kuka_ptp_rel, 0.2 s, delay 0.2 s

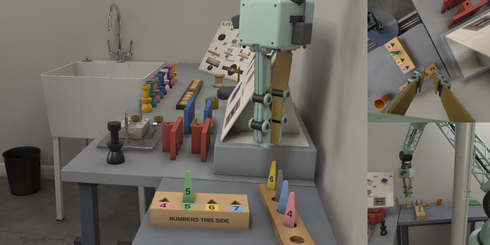R joints -31 41 97 0 43 66, 716 413 137, -2 -1 -100, 58 82 -2, 26. Torso joints 164. Camera 664 -353 375, -13 95 -28, 99 14 1

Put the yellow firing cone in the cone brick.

PTP_REL {A1 0.04, A2 0.69, A3 -0.20, A4 0.02, A5 -0.51, A6 0.27}
